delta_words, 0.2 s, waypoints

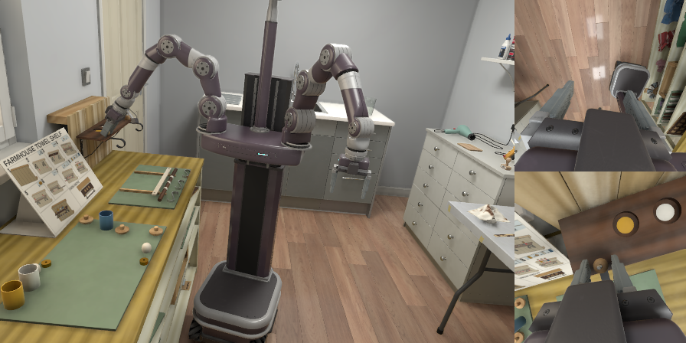R -631 508 1610, -50 86 6, 12 0 99, 40. L 358 486 1133, 0 100 0, -97 0 25, 94. Base. Camera 739, 4 37 93, 99 -10 0

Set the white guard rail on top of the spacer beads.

R right 1 tipaway 0 L right 0
